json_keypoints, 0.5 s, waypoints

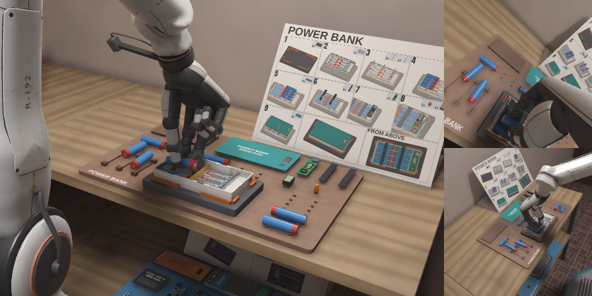R 550 4 69, -32 -5 -95, 93 -20 -31, 12, tips 21 49 176, 33 82 178, 9 83 177, -14 60 80, -31 60 72. Camera -298 -366 527, 86 29 -43, 34 -94 4
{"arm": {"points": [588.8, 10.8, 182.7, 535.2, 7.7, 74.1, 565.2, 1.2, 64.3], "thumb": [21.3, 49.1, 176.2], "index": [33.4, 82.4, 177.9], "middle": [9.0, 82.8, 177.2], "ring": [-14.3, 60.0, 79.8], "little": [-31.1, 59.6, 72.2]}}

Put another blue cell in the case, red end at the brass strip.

{"arm": {"points": [588.9, 14.3, 175.6, 541.0, 9.9, 65.2, 559.9, 5.9, 59.1], "thumb": [24.3, 67.1, 171.1], "index": [31.9, 73.7, 175.0], "middle": [7.9, 75.1, 173.7], "ring": [-14.3, 61.0, 78.8], "little": [-30.6, 59.6, 72.0]}}
